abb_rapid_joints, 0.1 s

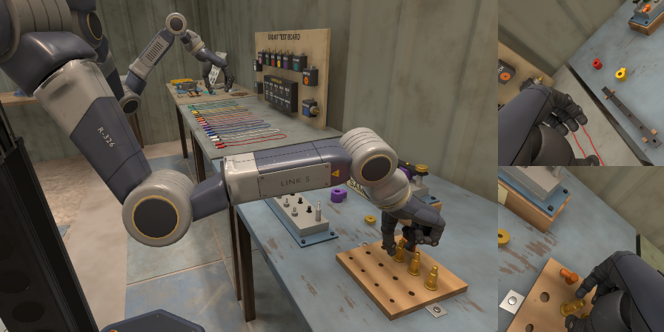R joints 31 34 -19 62 19 -60 -14, 598 -352 45, 0 0 -100, 100 -4 0, 12, tips 15 28 124, 15 66 126, 7 44 74, -10 40 66, -21 39 59. L joints 70 46 -49 109 51 -96 -5, 439 346 251, 0 0 -100, -98 18 0, 39, tips 15 -20 124, 21 -75 125, 4 -74 125, -12 -75 122, -27 -77 109. Torso joints 636. Base. Camera 204 -688 425, 28 87 -41, 94 -33 -5
T_ROB_R: MoveAbsJ [31.0,34.4,-19.0,62.2,18.9,-59.5,-13.9], vmax, fine, tool0;
T_ROB_R: g_MoveTo 12.3;
T_ROB_R: Set_thumb [14.8,27.7,124.5];
T_ROB_R: Set_index [15.2,66.1,125.8];
T_ROB_R: Set_middle [6.6,43.8,74.0];
T_ROB_R: Set_ring [-9.7,40.4,65.7];
T_ROB_R: Set_little [-21.2,39.0,59.1];
T_ROB_L: MoveAbsJ [70.3,46.2,-48.7,109.0,50.9,-96.4,-4.6], vmax, fine, tool0;
T_ROB_L: g_MoveTo 39.3;
T_ROB_L: Set_thumb [14.6,-19.9,124.4];
T_ROB_L: Set_index [20.9,-74.5,125.0];
T_ROB_L: Set_middle [4.1,-74.0,125.1];
T_ROB_L: Set_ring [-12.4,-75.1,121.7];
T_ROB_L: Set_little [-27.3,-77.4,109.4];
Set_torso [635.9];
Set_base [0.0,0.0,0.0];

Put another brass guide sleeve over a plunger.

T_ROB_R: MoveAbsJ [30.9,34.4,-19.0,61.6,18.9,-59.0,-14.1], vmax, fine, tool0;
T_ROB_R: g_MoveTo 12.4;
T_ROB_R: Set_thumb [14.8,27.1,124.5];
T_ROB_R: Set_index [15.1,65.9,125.8];
T_ROB_R: Set_middle [6.6,43.9,74.2];
T_ROB_R: Set_little [-21.4,39.3,58.7];
T_ROB_L: Set_thumb [15.0,-20.2,124.3];
T_ROB_L: Set_index [20.9,-74.6,125.0];
T_ROB_L: Set_middle [4.1,-74.2,125.1];
T_ROB_L: Set_little [-27.2,-77.8,109.4];
